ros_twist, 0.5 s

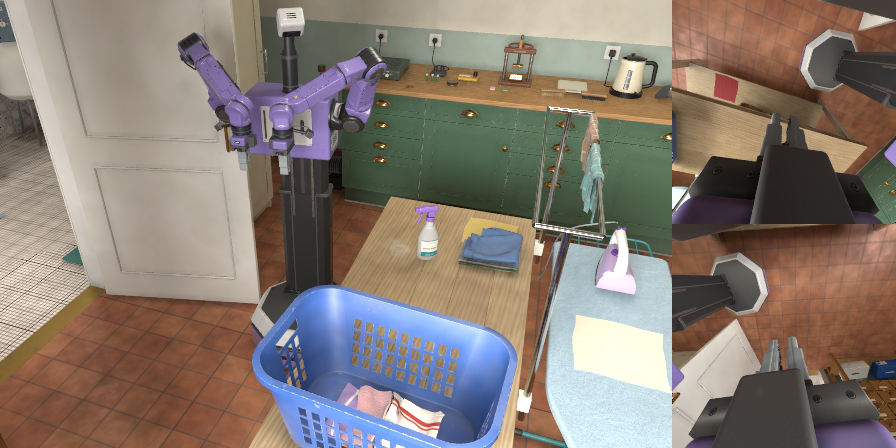R 399 -74 1178, 0 0 -100, 100 0 0, 13. L 401 71 1177, 0 0 -100, -100 0 0, 12. Base. Camera 2055 602 2032, -83 -18 -53, -21 98 -1

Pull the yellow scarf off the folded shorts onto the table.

right_twist: {linear: {x: 0.000, y: 0.001, z: 0.000}, angular: {x: 0.00, y: 0.00, z: 0.00}}
right_gripper: {position: 0.013}
left_twist: {linear: {x: -0.001, y: 0.001, z: 0.000}, angular: {x: 0.00, y: 0.00, z: 0.00}}
left_gripper: {position: 0.012}
cmd_vel: {linear: {x: 0.018, y: 0.002}, angular: {z: 0.421}}
